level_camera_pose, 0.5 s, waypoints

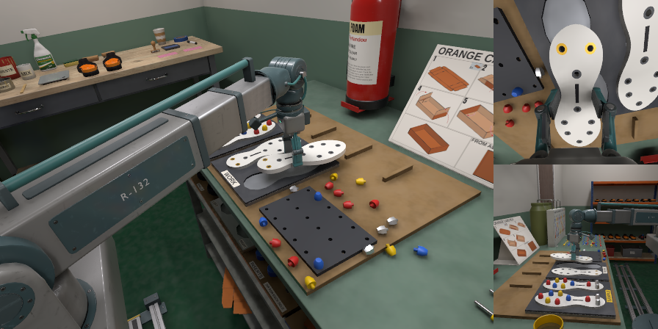R 70 450 721, 2 100 1, -23 -1 97, 55. Base. Camera 525, -7 54 84, 99 12 0
R518612430502600501477499597055 B500500500

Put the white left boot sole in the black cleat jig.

R506616428500600500454501589045
